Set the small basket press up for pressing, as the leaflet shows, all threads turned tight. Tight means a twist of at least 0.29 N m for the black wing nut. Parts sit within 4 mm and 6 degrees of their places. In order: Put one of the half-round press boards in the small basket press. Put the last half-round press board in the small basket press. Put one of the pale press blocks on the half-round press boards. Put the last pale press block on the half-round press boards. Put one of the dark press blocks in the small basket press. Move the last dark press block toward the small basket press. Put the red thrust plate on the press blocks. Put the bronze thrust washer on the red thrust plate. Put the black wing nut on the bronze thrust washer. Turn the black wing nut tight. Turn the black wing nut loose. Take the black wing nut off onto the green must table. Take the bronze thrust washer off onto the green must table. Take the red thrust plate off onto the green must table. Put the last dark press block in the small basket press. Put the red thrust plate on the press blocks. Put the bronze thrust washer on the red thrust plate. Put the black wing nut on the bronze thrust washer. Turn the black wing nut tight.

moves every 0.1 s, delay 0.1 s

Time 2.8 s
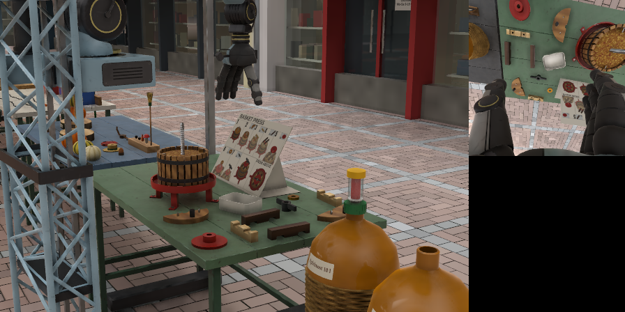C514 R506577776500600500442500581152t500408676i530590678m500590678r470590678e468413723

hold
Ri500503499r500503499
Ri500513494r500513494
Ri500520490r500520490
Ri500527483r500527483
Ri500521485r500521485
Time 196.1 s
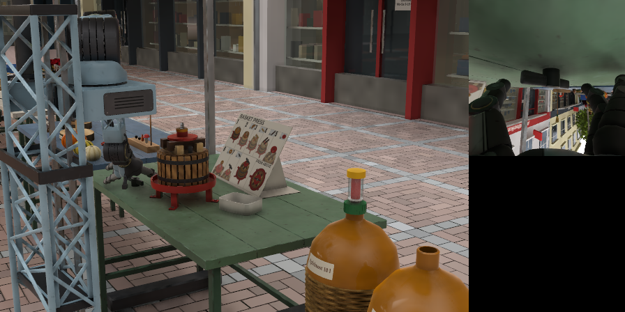C514 R399672875513557581401499516141t500416676i530624658m500581679r470625657e388521792

hold
R500489500r500503497
R500479500498499500500
R500477501494495501500
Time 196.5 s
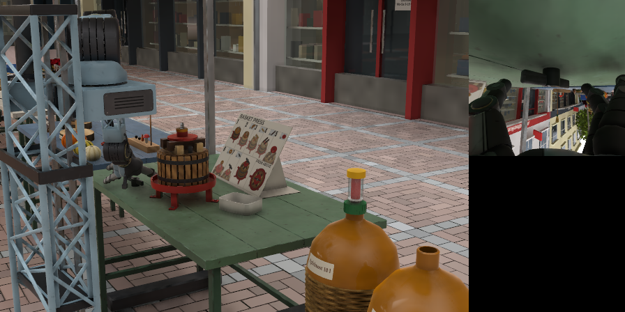C514 R399671875513557581401499516140t500417676i530624657m500581679r470622660e388519792

R501483501489491501500t500501500m500499500r500503497
R501489502483487501500t500504500m500496500
R500493501479484501500t500508500m500493500
R501495501477484499500t500510499m500491499
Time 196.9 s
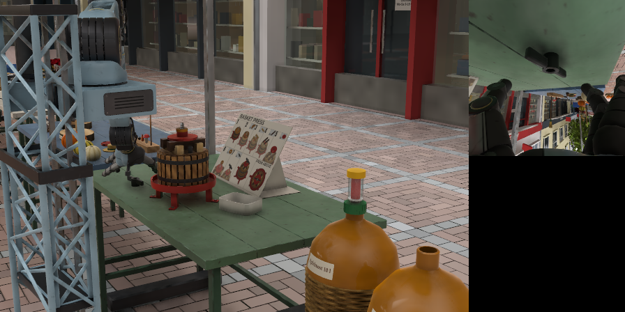C514 R399663875501572570400500501134t500420676i530624657m500578679r470621660e399503791

R502496501478484498500t500509499m500490499
R499496502479484498500t500506500m500490500
R500495503479485496500t500505500m500489500
R501495503480485495500t500506500m500489500
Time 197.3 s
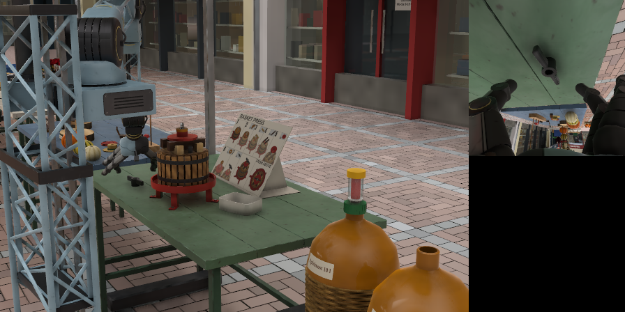C514 R398662875490590543403500478112t500430676i530624657m500566678r470621660e415499791

R499496502480485494500t500508500m500489500e514514502
R500497502479484492500t500508500m500489500e492521505
R497497502480484492500t500509500m500489500e476523505
R496497502485488493500t500508500m500488500
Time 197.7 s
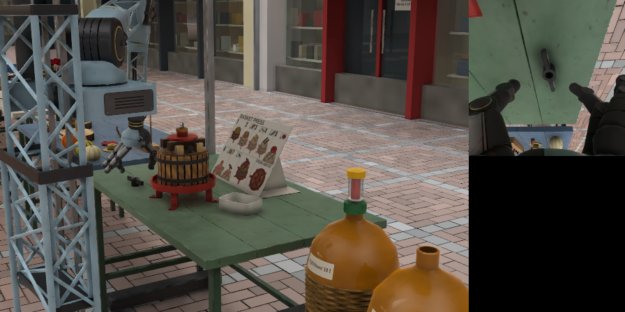C514 R398661875494599513411501455091t500437676i530624657m500552678r470621660e414507792

R497498501490492495500t500509500m500488500
R500499500495496497500t500509500m500495500
R500500500t500509500m500495500
Rt500509500
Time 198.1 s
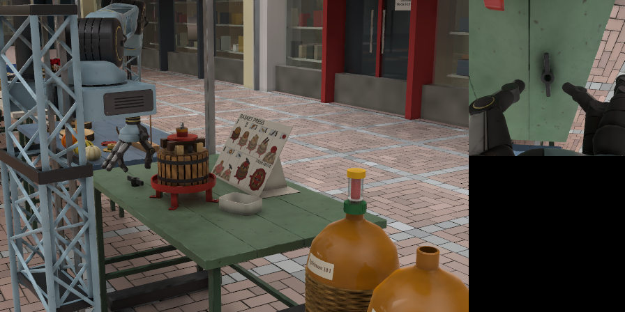C514 R397660875500600500416500446070t500447676i530624657m500541678r470621660e410511793

Rt500510500
Rt500501500m500497500
Rt500508499i500496503m500486497r500501499
Rt500502500i500501500m500499500r500504497
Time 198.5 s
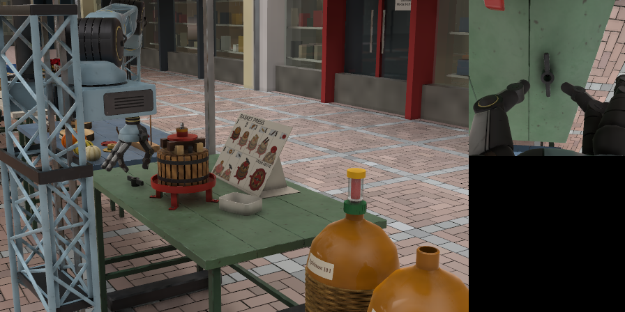C514 R397660875500600500416500446060t500455676i530624657m500538678r470621660e410511793

R500500499500497500500t500505500
R499500499500494500500m500507501
R499500500500493500500
R499500500500494500500
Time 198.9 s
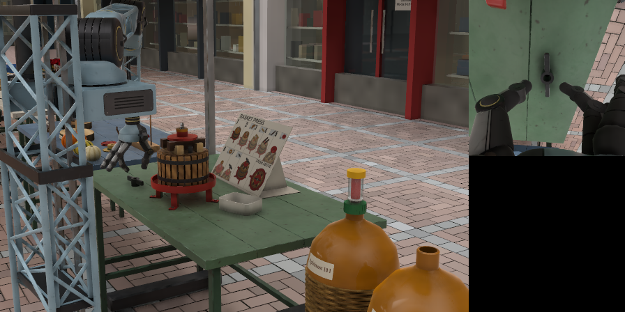C514 R397660875500600500419500441054t500459676i530625657m500537678r470624657e410512793

hold
hold
hold
R500508499
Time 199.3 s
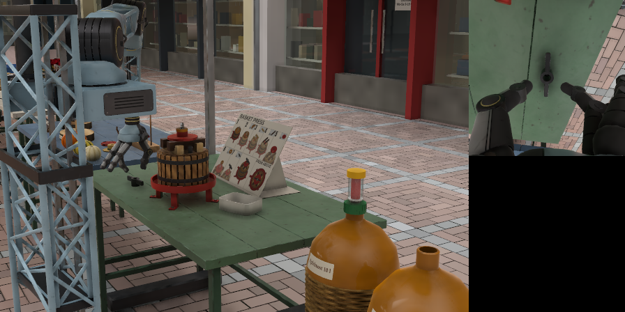C514 R397660875500600500421500438055t500460676i530625657m500538678r470625657e411512793

R500517499t500502500m500499500
R500523499t500505500m500495500
R500523500t500505500
R500521500t500505500m500495500
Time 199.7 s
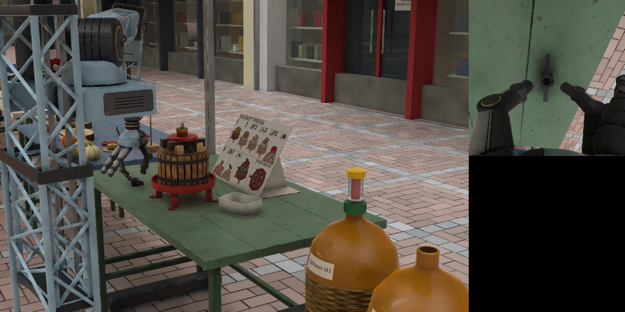C514 R397668875500600500421500438050t500462676i530625657m500535678r470625657e410520794

R500517500
R500509499t500510497i500496504m500485496r500496504
R500502499t500502500i500501500m500498500r500500499
Rt500508498i500497502m500491498r500497502
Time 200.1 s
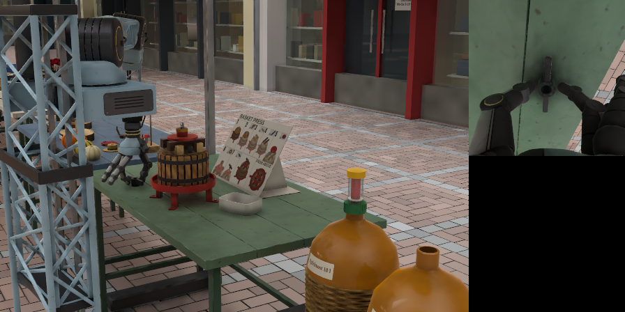C514 R397674875500600500421500438033t500469675i530624658m500526676r470623658e410524794

Rt500499501i500501499m500504502r500502498
R500500500
Rt500506499i500503498m500490498r500499501
Rt500517495i500498501m500474491r500494505
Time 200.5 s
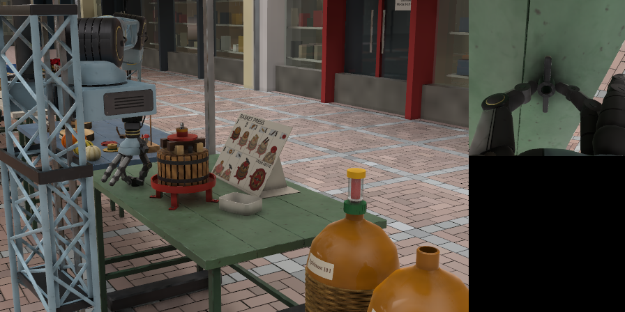C514 R397674875500600500421500438035t500470675i530622660m500528678r470624657e410524794

Rt500524491i500493506m500464484r500493506
Ri500492506m500467485r500492506
Rt500524491i500492506m500466484r500492506
Ri500492506r500492506
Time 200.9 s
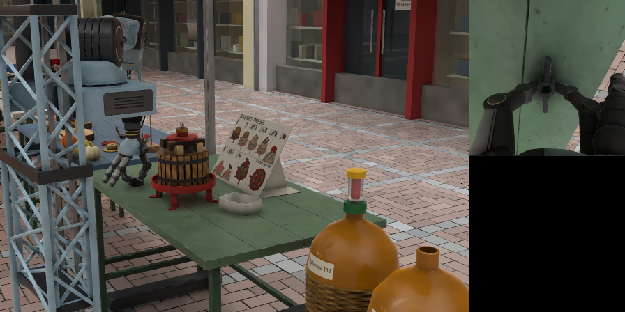C514 R397674875500600500421500438027t500472675i530615665m500523677r470616664e410524794

Ri500492505r500492505
Ri500492505r500492505
Rr500492505
Ri500494503r500492505
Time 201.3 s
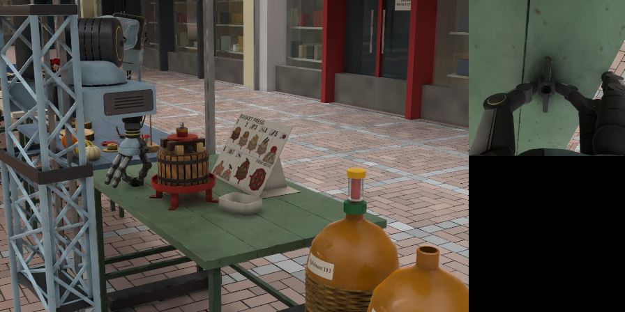C514 R397674875500600500421500438027t500473675i530606671m500523677r470607670e410524794

Rr500492504
Ri500495503
R500499499i500495502r500496502
Rr500497501
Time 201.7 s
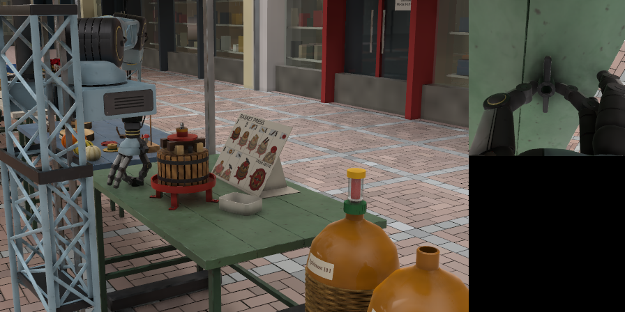C514 R397674875500600500421500438027t500473675i530600674m500523677r470597675e410524794

hold
Ri500498501
hold
R500493499
R501481499
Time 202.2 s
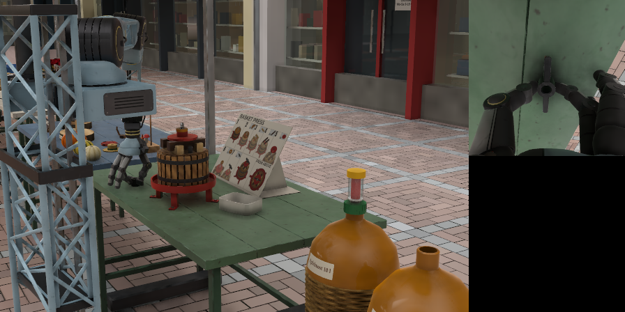C514 R397673875500600500421500438027t500473675i530595676m500523677r470595676e410523794

R503465497
R507451493500499500500
R511443487
R514440482499498500500e510438487
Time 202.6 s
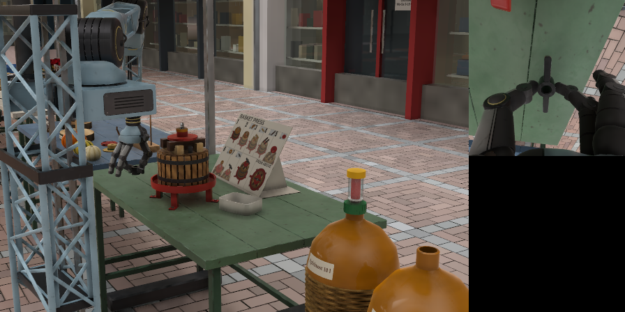C514 R399655872500600501422500437027t500473675i530595676m500523677r470595676e413504792

R518440478499497500500
R520441476499497500500
R523443474499496500500
R525445472499495500500
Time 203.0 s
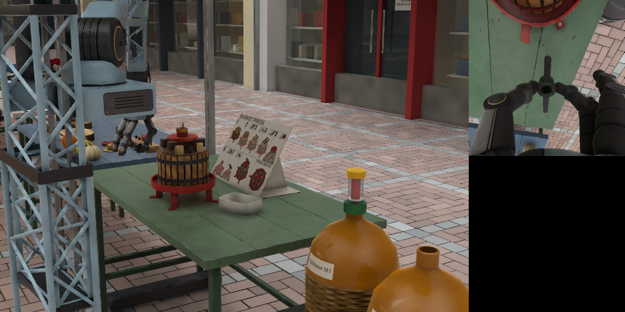C514 R408630861500600501425501433027t500473675i530595676m500523677r470595676e420477783

R527447470499494500500
R529449469499493500500e521453469
R532452467498491500500e522456467
R535456466498490500500e525460466
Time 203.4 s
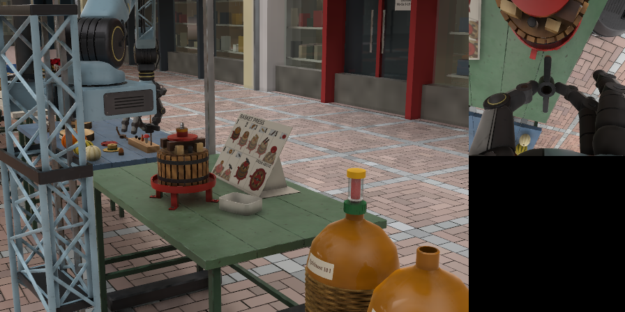C514 R420609848500600501433501426027t500473675i530595676m500523677r470595676e429456769

R540462465499489501500e529465465
R545470463499487501500
R547480464499486500500
R545492469499486500500
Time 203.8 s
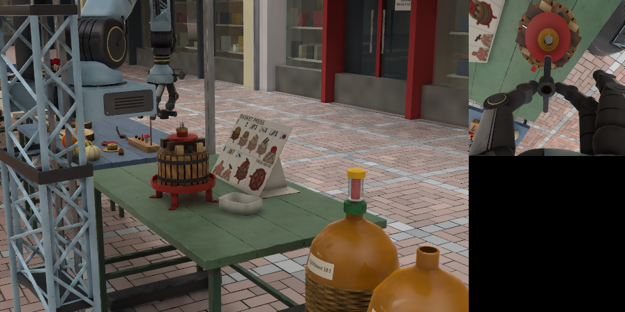C514 R438596832500600501449501414027t500473675i530595676m500523677r470595676e442442754

R537501476499488500500
R527505484499491500500
R515504491499495500500
hold
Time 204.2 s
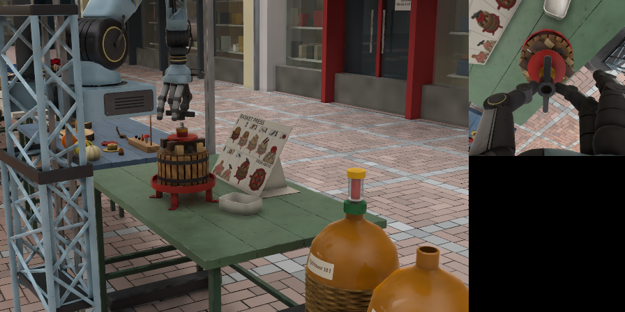C514 R451597825500600500461500408027t500473675i530595676m500523677r470595676e451442750

R501500499500500500500
hold
hold
hold
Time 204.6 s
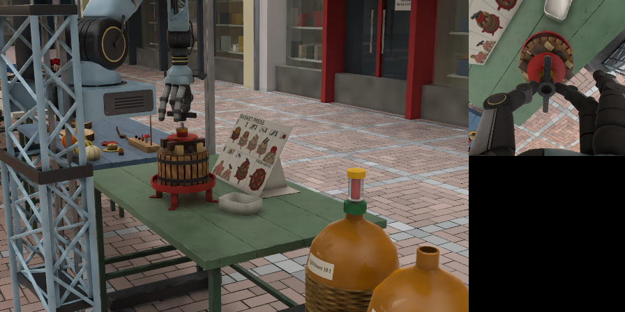C514 R451598825500600500461500408027t500473675i530595676m500523677r470595676e452442750

R500503500
R501507500
R501508500
R500506500500501500500
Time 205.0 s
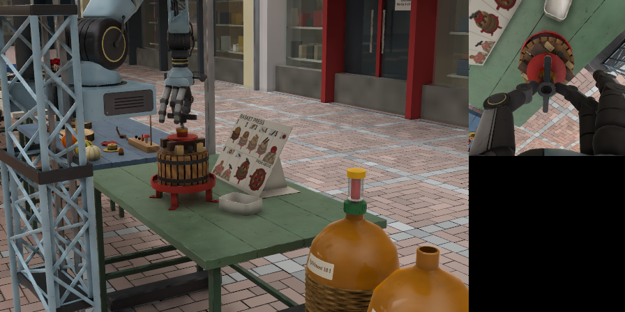C514 R451601825500600500461500408027t500473675i530595676m500523677r470595676e452444751

R500503500500506500500
R501500501500512500500
R501501500500523500500e485497505
R500501500500532499500
